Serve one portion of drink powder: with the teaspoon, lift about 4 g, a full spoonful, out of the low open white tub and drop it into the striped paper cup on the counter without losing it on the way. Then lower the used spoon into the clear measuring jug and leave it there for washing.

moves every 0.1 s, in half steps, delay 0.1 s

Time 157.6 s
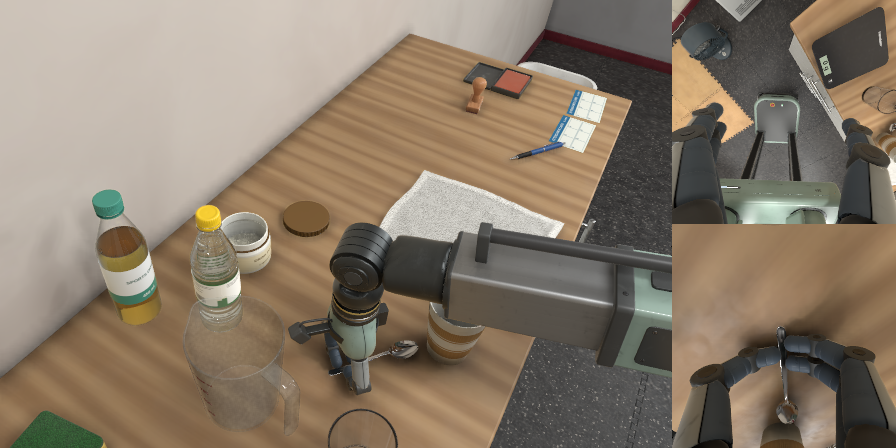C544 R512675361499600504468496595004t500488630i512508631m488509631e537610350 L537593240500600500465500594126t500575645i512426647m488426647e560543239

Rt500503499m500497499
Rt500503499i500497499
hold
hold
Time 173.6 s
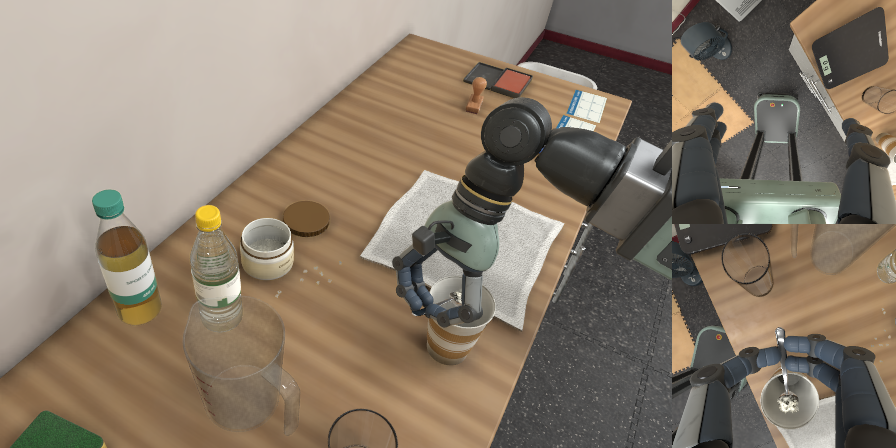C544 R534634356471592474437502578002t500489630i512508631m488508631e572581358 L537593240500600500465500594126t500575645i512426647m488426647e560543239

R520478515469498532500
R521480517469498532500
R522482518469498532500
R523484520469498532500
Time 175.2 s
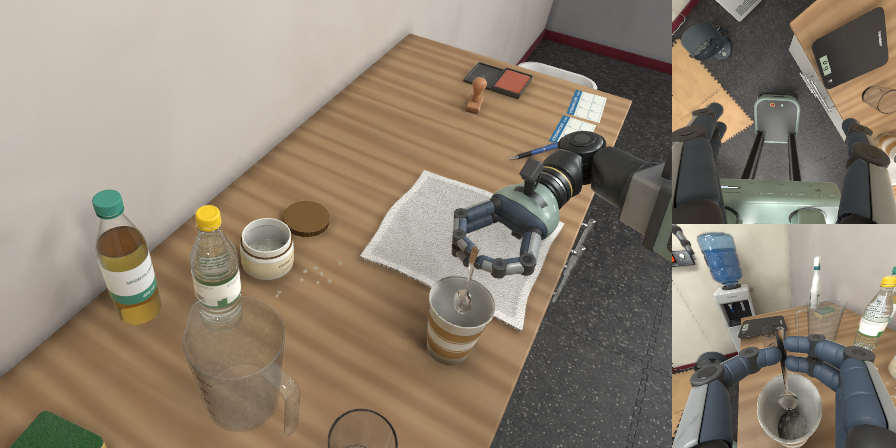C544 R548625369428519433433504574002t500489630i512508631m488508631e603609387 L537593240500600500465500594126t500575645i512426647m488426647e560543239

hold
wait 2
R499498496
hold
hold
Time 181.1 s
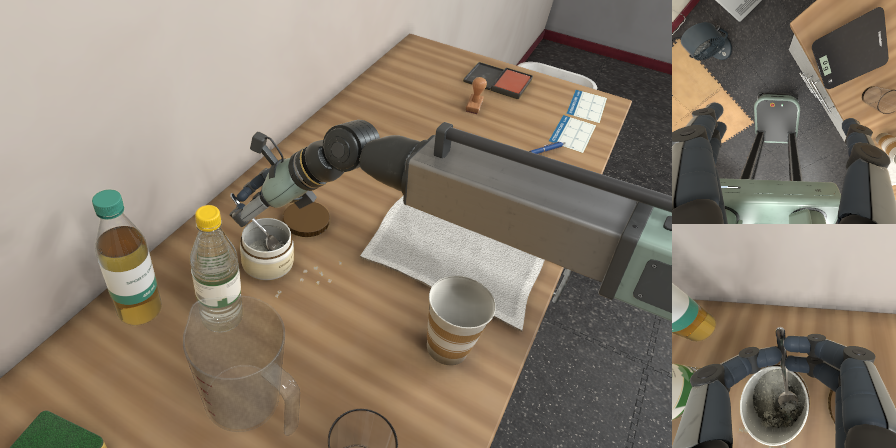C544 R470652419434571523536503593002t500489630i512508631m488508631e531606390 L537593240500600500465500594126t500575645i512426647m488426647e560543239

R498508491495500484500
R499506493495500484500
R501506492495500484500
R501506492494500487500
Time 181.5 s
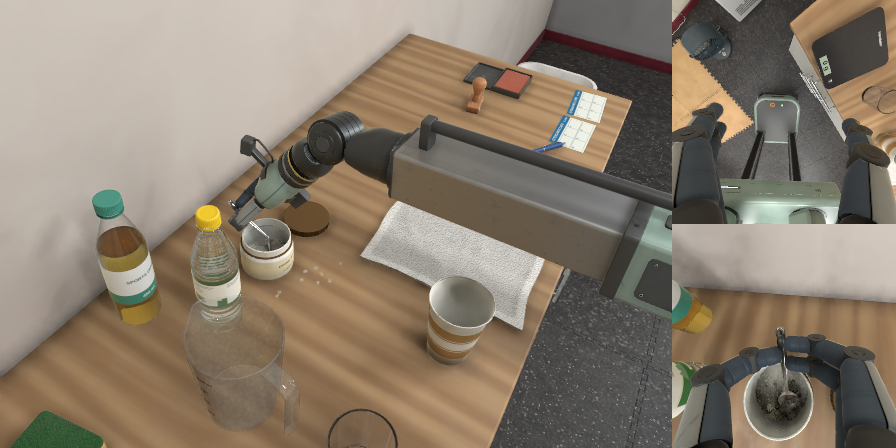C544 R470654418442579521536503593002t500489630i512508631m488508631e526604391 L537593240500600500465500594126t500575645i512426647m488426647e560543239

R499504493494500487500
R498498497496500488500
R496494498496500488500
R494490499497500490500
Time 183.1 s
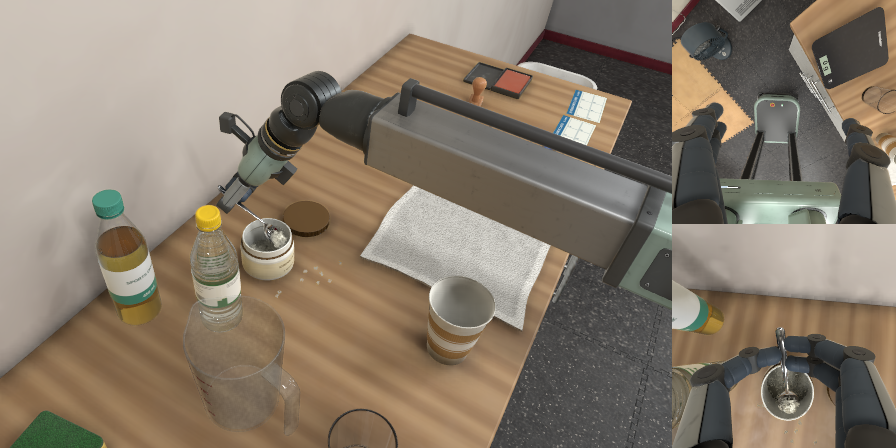C544 R467644416450585517537503593002t500489630i512508631m488508631e518593392 L537593240500600500465500594126t500575645i512426647m488426647e560543239

R499446498
R499442498503502500500
R499440498506504501500
R499440498506504501500
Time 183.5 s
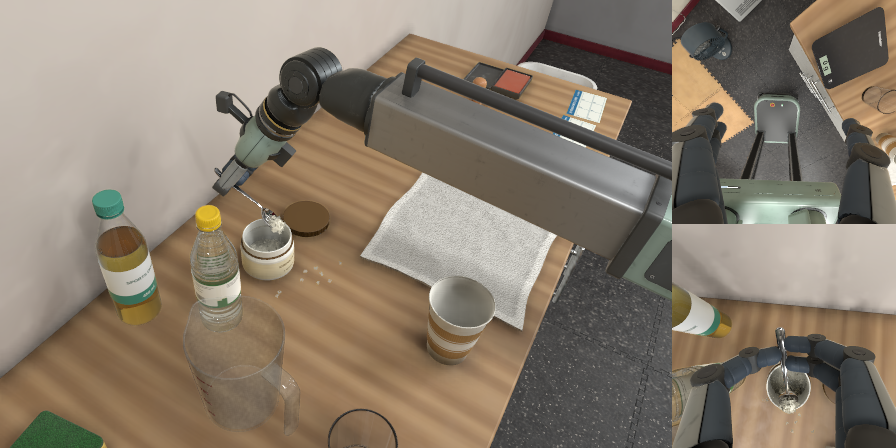C544 R466635416450584519537502593002t500489630i512508631m488508631e518586391 L537593240500600500465500594126t500575645i512426647m488426647e560543239

R499448498504504499500
R500456500503504498500
R502474499
R500486497
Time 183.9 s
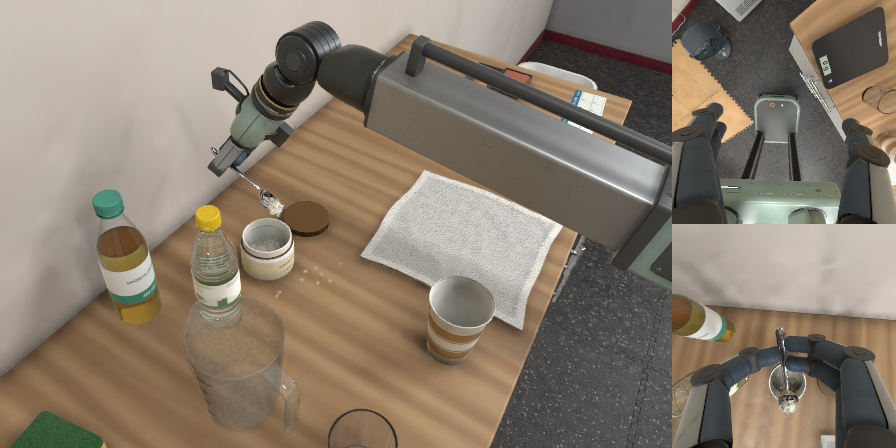C544 R466626417451584522540499592002t500489630i512508631m488508631e517578390 L537593240500600500465500594126t500575645i512426647m488426647e560543239

hold
hold
hold
R507500492500498497500
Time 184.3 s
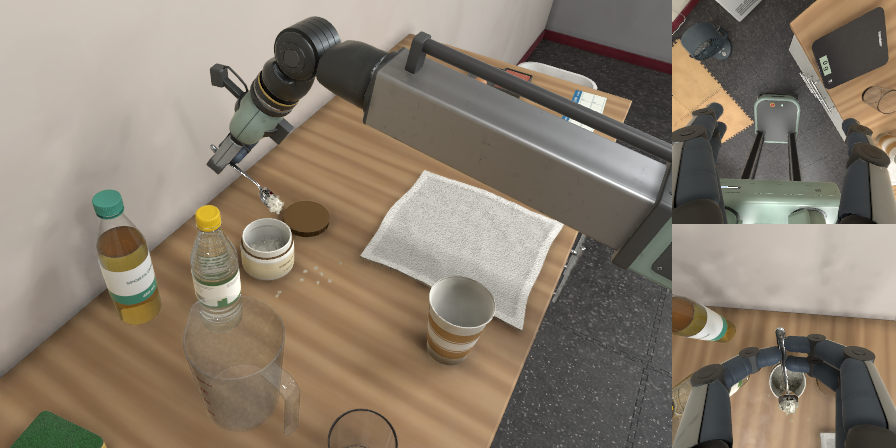C544 R466626416451584522540499592002t500489630i512508631m488508631e517577389 L537593240500600500465500594126t500575645i512426647m488426647e560543239

R514502486498494491500
R526506472495488484500
R537510460493482475500
R545514451492478471500
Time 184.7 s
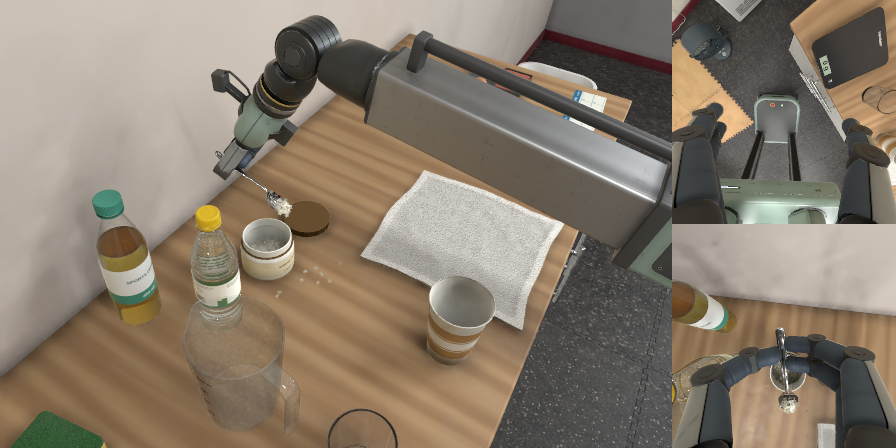C544 R469627413456588519535498593002t500489630i512508631m488508631e517576389 L537593240500600500465500594126t500575645i512426647m488426647e560543239

R549516446492476468500
R554518442494474469500
R555518438495472471500
R559518435496470473500
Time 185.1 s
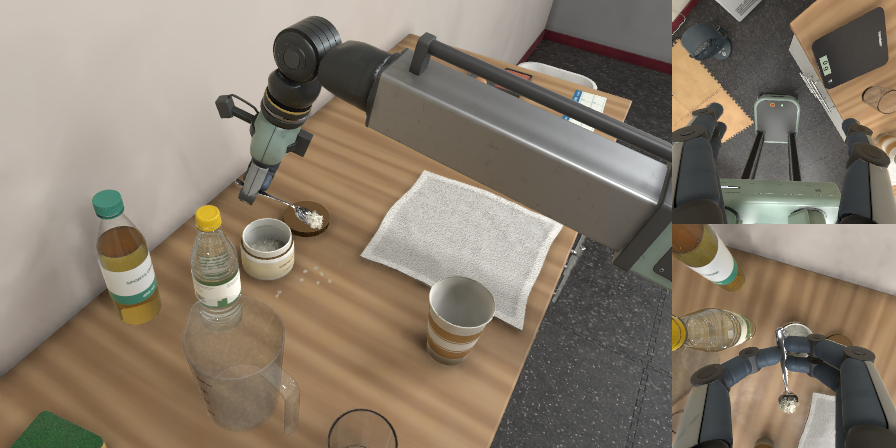C544 R478631404471595509520497598002t500489630i512508631m488508631e517575386 L537594240500600500465500594126t500575645i512426647m488426647e560543239

R560518434496470473500i500497499m500497498
R563518432497468474500
R566518429498466476500
R569518427500464477500
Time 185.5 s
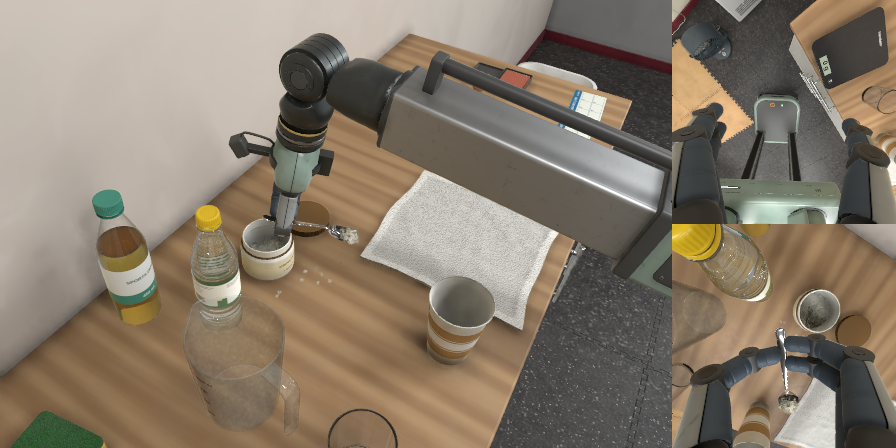C544 R490634392485599503500497600002t500489630i512508631m488508631e520577379 L537593240500600500465500594126t500575645i512426647m488426647e560543239

R571518425501464479500
R574518426503464478500
R577518426504464479500
R578518425504464479500
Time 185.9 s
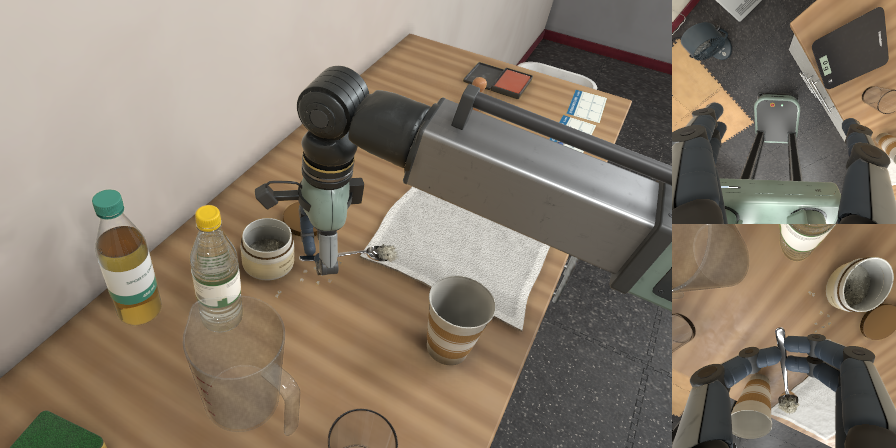C544 R503638378498600503477497597002t500489630i512508631m488508631e526579367 L537593240500600500465500594126t500575645i512426647m488426647e560543239

R584518426505464481500
R585518427505462481500
R586518429505462481500
R581516435506466482500
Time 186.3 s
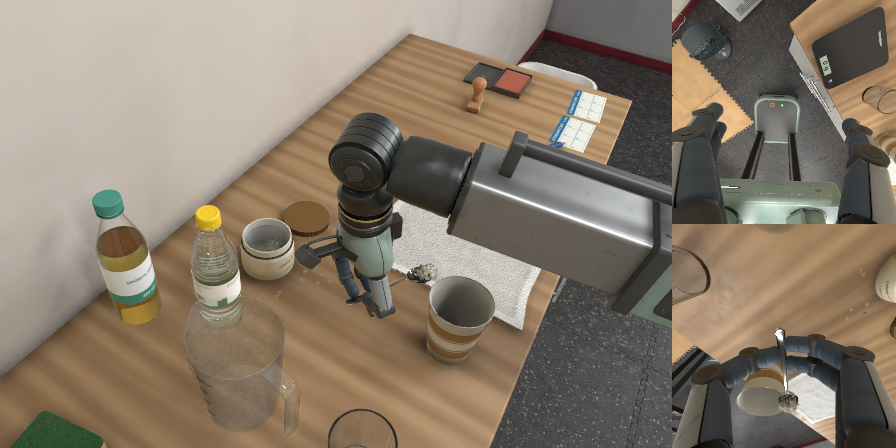C544 R518642365509599507455498589002t500489630i512508631m488508631e535583354 L537593240500600500465500594126t500575645i512426647m488426647e560543239

R573514444506472485500
R554510459507480489500
R536506474504486492500
R519502485
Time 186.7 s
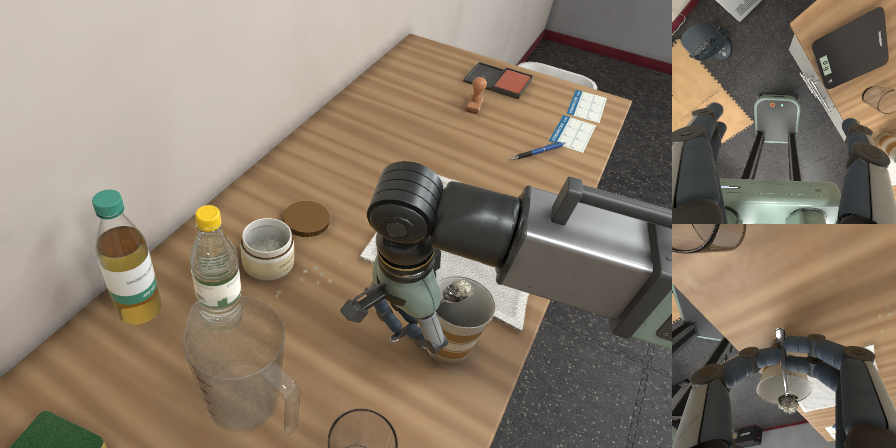C544 R531645356515598513440499580002t500489630i512508631m488508631e545586342 L537593240500600500465500594126t500575645i512426647m488426647e560543239

R508500494
hold
hold
hold
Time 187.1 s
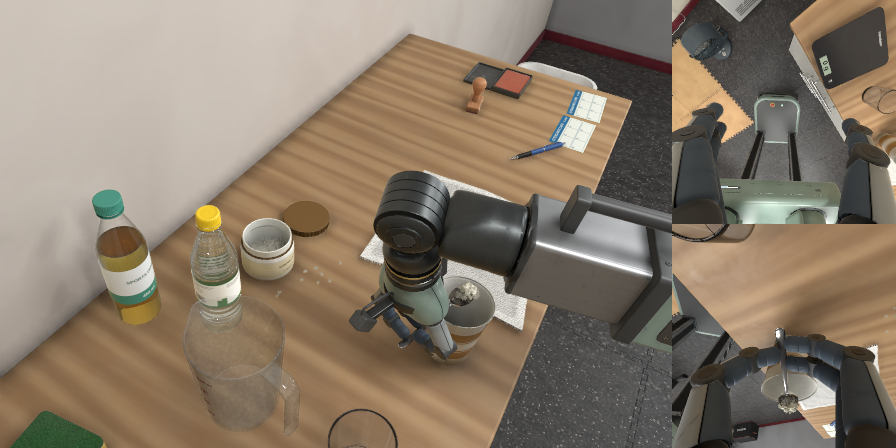C544 R532645355517598514439500579002t500489630i512508631m488508631e546587340 L537593240500600500465500594126t500575645i512426647m488426647e560543239

R500490500493500511500
R499480498483500521500
R502472499475500530500
R503470500472500532500
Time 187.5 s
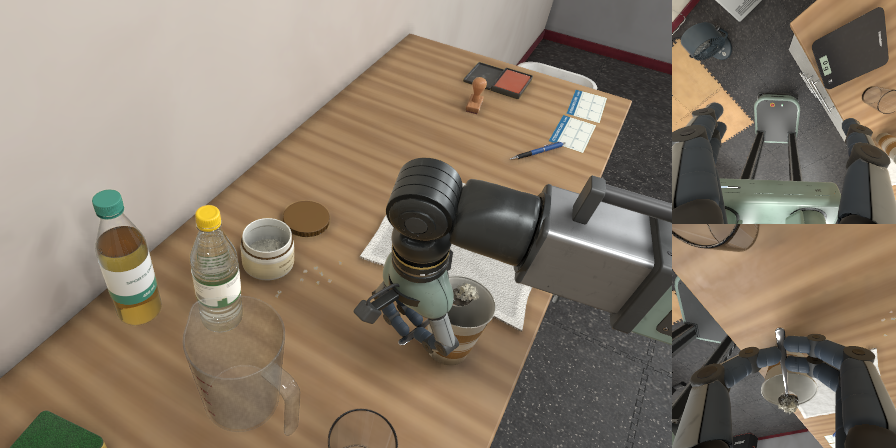C544 R532643355509599507439500579002t500489630i512508631m488508631e549585341 L537594240500600500465500594126t500575645i512426647m488426647e560543239

R507472502471500534500
R508470504471500534500
R509472505471500534500
R511472507471498534500
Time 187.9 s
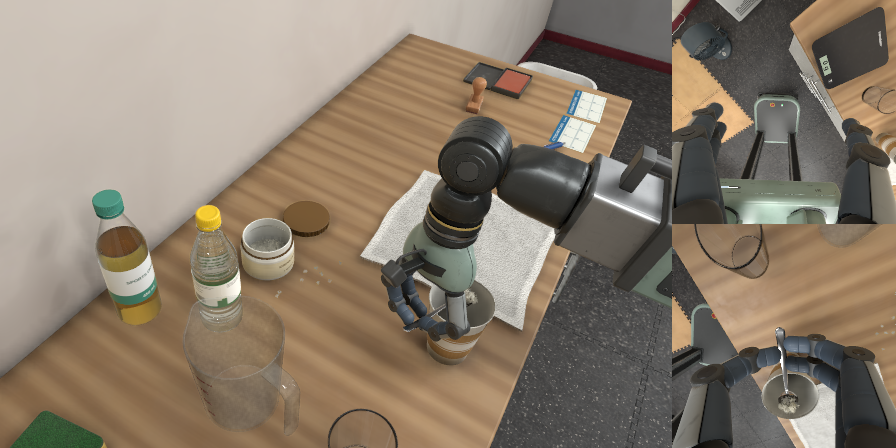C544 R532638355488599489439501579002t500489630i512508631m488508631e560582350 L537593240500600500465500594126t500575645i512426647m488426647e560543239

R513472510471498534500
R514474512469498532500
R516476513469498532500
R518478513469498532500
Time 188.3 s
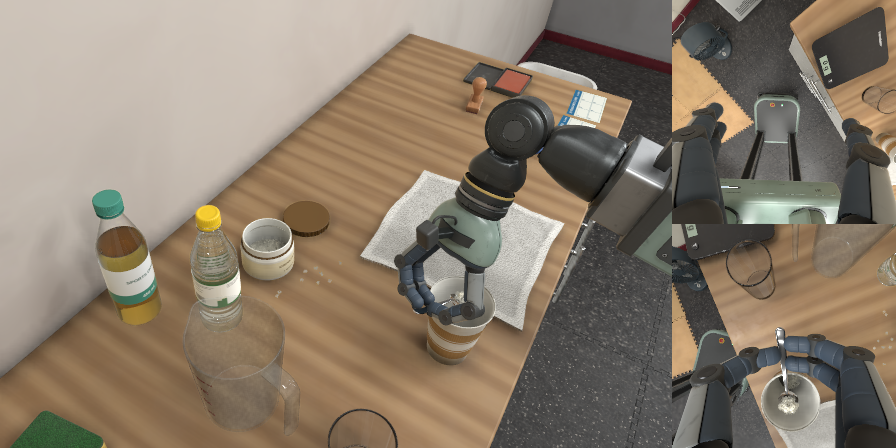C544 R534634357469590471437503578002t500489630i512508631m488508631e572581359 L537593240500600500465500594126t500575645i512426647m488426647e560543239

R520478515469498532500
R521480517469498532500
R522482518469498532500
R525484518469498532500
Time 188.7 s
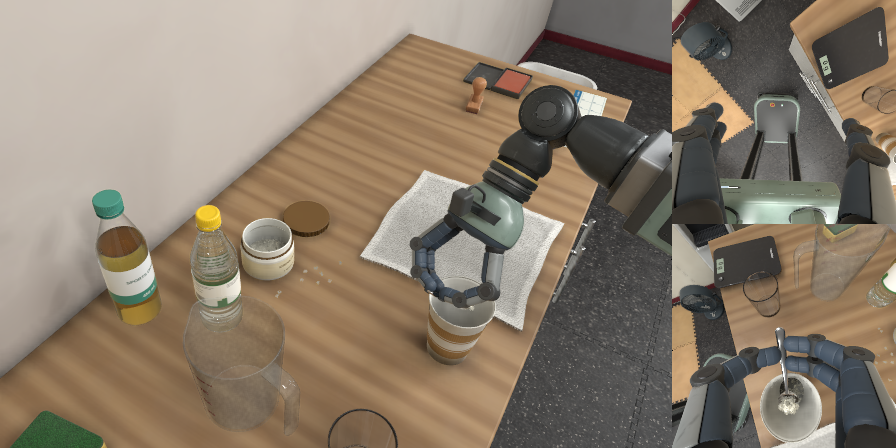C544 R537630359452575454435505576002t500489630i512508631m488508631e583585368 L537593240500600500465500594126t500575645i512426647m488426647e560543239

R526486520472498532500
R526488520472498532500
R525490521471498534500
R525492521471498534500
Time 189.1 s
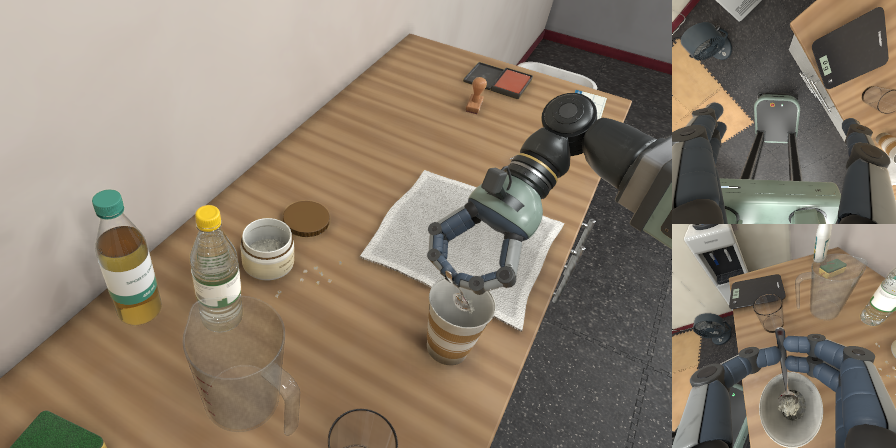C544 R542627363439554442433506574002t500489630i512508631m488508631e592593377 L537593240500600500465500594126t500575645i512426647m488426647e560543239

R527494522471500534500
R527494522472500532500
R526498520476500527500
R521500517480500523500
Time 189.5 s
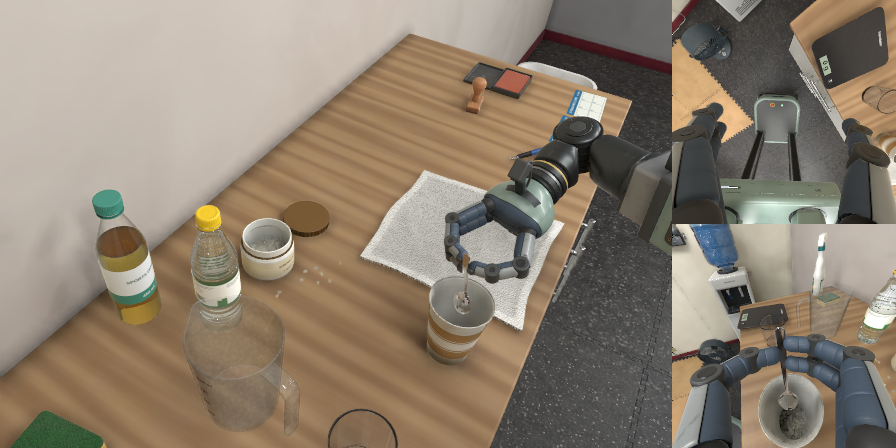C544 R546625367431529434432505573002t500489630i512508631m488508631e600603384 L537593240500600500465500594126t500575645i512426647m488426647e560543239

R513500510488500514500
hold
hold
hold
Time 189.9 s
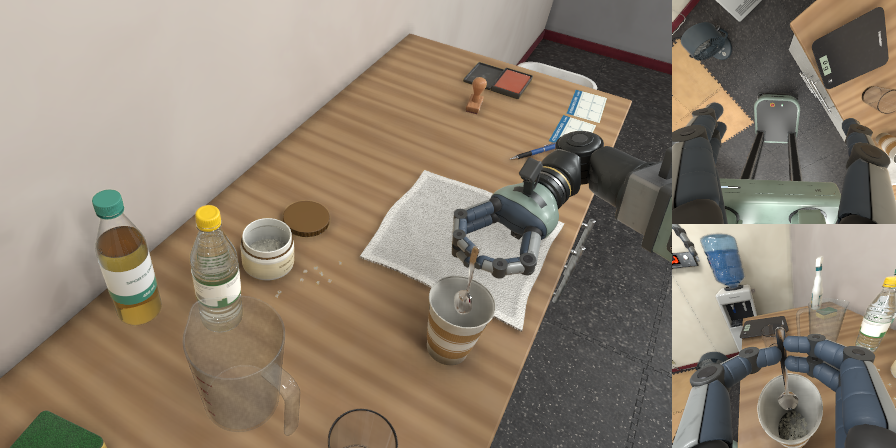C544 R548625369429518432432504573002t500489630i512508631m488508631e603609388 L537593240500600500465500594126t500575645i512426647m488426647e560543239

hold
R500498497500500500500
R500496497
R496482495503500498500
R494464492505500493500
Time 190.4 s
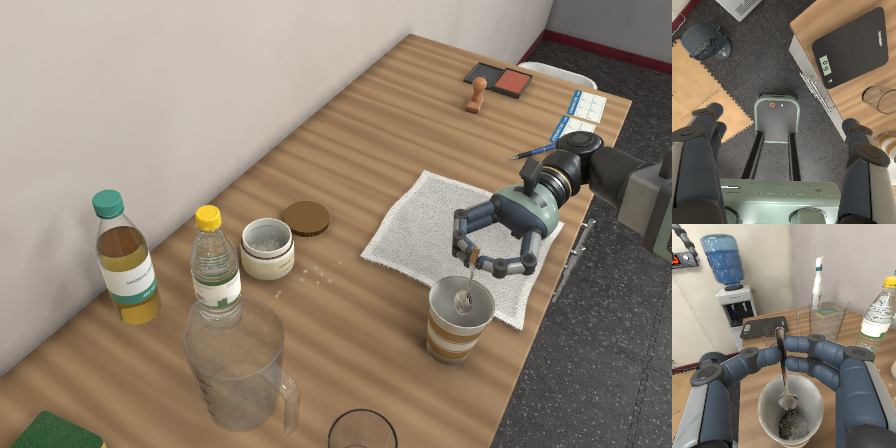C544 R548625369429518432432504573002t500489630i512508631m488508631e603609388 L537593240500600500465500594126t500575645i512426647m488426647e560543239

R485444491508502491500
R477436493511504488500
R450450504512514486500
R424472520513526484500
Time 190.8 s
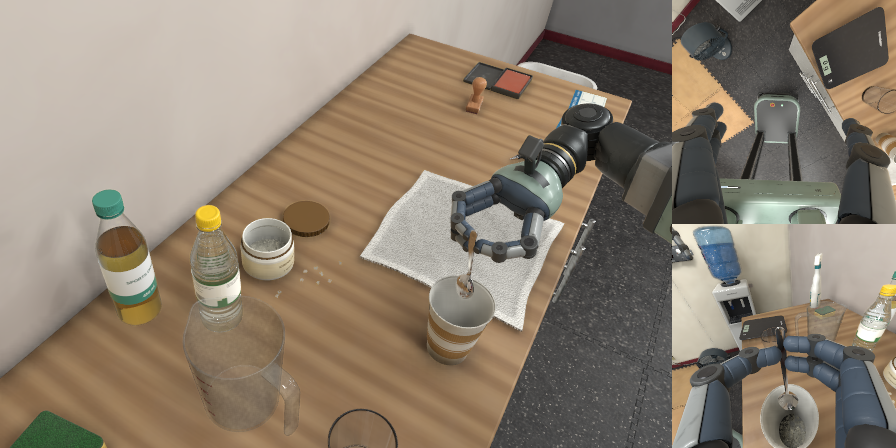C544 R545616368429527435433504574002t500489630i512508631m488508631e601600386 L537593240500600500465500594126t500575645i512426647m488426647e560543239

R402494534512534486500
R394506541512538486500
R391514546509540485500
R392516548508540484500
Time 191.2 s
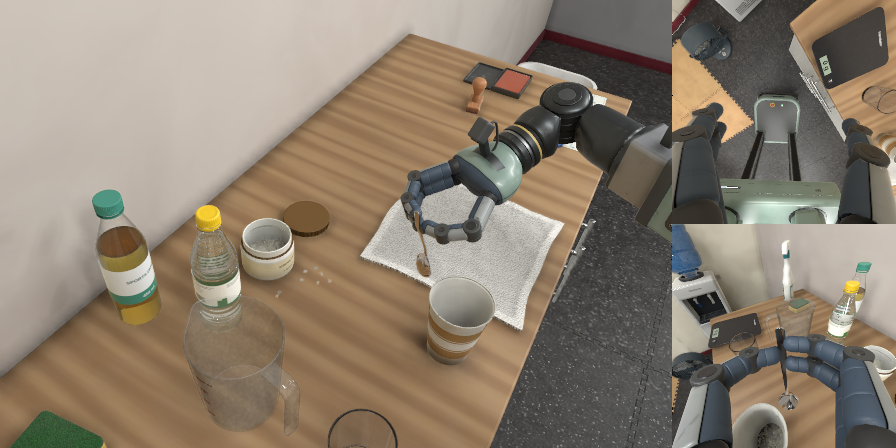C544 R528616374421538452450504586002t500489630i512508631m488508631e592593383 L537593240500600500465500594126t500575645i512426647m488426647e560543239

R395518551506540485500
R396518552506540485500
R398522555506540485500
R400524557505540483500
